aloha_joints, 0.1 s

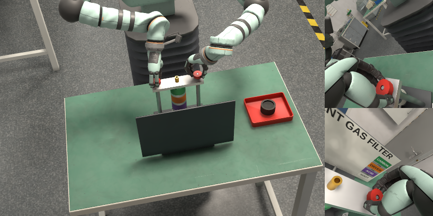R joints 98 42 -92 110 94 -104 147, 481 -77 223, 0 0 -100, 92 -39 0, 24, tips 16 21 104, 18 57 106, 3 59 106. L joints 73 34 -53 71 147 -113 -42, 481 69 223, 1 0 -100, 62 78 0, 26, tips 14 -18 105, 19 -58 106, 4 -56 106. Torso joints 341. Base. Camera 1727 -168 1479, -66 5 -75, 17 98 -8
[1.276, 0.601, -0.925, 1.234, 2.563, -1.975, -0.734, 0.32, 0.014, -0.018, 0.105, 0.019, -0.058, 0.106, 0.004, -0.056, 0.106, 1.709, 0.736, -1.598, 1.911, 1.641, -1.816, 2.574, 0.30, 0.016, 0.021, 0.104, 0.018, 0.057, 0.106, 0.003, 0.059, 0.106, 0.341, 0.000, 0.000, 0.000]

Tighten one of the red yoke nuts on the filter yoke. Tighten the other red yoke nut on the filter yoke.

[1.271, 0.609, -0.920, 1.245, 2.548, -1.950, -0.715, 0.35, 0.014, -0.018, 0.105, 0.019, -0.060, 0.106, 0.004, -0.058, 0.106, 1.699, 0.750, -1.586, 1.922, 1.621, -1.800, 2.532, 0.33, 0.016, 0.019, 0.104, 0.018, 0.058, 0.106, 0.003, 0.061, 0.105, 0.341, 0.000, 0.000, 0.000]
